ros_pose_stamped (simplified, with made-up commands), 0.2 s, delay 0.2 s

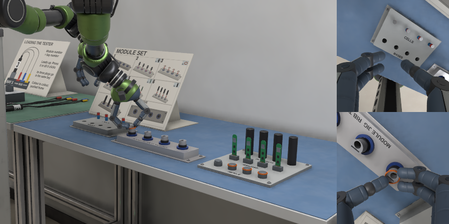R 454 55 49, 10 -16 -98, -70 69 -19, 12, tips 0 -15 130, 12 15 131, -12 14 131. L 486 301 167, -1 0 -100, 43 -90 0, 26, tips 0 22 145, 12 -21 147, -12 -21 147. Base. Camera -533 -1002 388, 72 66 -20, 68 -73 2
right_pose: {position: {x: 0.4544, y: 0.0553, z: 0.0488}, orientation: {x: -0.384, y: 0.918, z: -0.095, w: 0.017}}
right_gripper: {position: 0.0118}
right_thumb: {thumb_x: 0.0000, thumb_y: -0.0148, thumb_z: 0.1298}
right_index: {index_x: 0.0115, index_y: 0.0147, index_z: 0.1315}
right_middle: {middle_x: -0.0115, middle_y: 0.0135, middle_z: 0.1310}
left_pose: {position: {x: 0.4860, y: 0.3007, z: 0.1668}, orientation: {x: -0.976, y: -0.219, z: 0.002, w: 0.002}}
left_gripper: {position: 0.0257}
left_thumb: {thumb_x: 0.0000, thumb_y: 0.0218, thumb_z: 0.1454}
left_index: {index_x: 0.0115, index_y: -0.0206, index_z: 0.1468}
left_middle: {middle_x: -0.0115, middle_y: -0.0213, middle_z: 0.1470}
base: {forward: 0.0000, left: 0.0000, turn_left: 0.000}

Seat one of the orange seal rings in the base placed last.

right_pose: {position: {x: 0.4546, y: 0.0557, z: 0.0468}, orientation: {x: -0.387, y: 0.921, z: -0.029, w: -0.012}}
right_gripper: {position: 0.0000}
right_thumb: {thumb_x: 0.0000, thumb_y: -0.0099, thumb_z: 0.1273}
right_index: {index_x: 0.0115, index_y: 0.0108, index_z: 0.1296}
right_middle: {middle_x: -0.0115, middle_y: 0.0095, middle_z: 0.1290}
left_pose: {position: {x: 0.4861, y: 0.3007, z: 0.1668}, orientation: {x: -0.976, y: -0.219, z: 0.002, w: 0.002}}
left_gripper: {position: 0.0259}
left_thumb: {thumb_x: 0.0000, thumb_y: 0.0219, thumb_z: 0.1453}
left_index: {index_x: 0.0115, index_y: -0.0207, index_z: 0.1467}
left_middle: {middle_x: -0.0115, middle_y: -0.0214, middle_z: 0.1469}
base: {forward: 0.0001, left: 0.0001, turn_left: 0.000}
